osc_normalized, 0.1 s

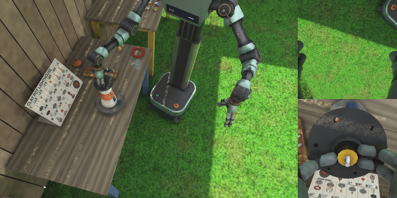R 660 -273 298, 0 -1 -100, 82 57 0, 30, tips 0 -24 130, 12 23 131, -12 23 131. L 467 511 338, 1 -1 -100, -83 -56 0, 126, tips 0 79 143, 12 -78 144, -12 -78 144. Base. Camera 1168 414 1444, -42 -26 -87, -54 84 0

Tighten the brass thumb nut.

[0.000, 0.000, 0.000, 0.006, 0.002, 0.329, 0.52, 0.000, 0.000, 0.000, 0.000, 0.000, 0.000, 0.000, 0.000, 0.000, 0.000, 0.000, 0.000, 0.000, 0.000, 0.000, -1.00, 0.000, 0.000, 0.000, 0.000, 0.000, 0.000, 0.000, 0.000, 0.000, 0.000, 0.000, 0.000]
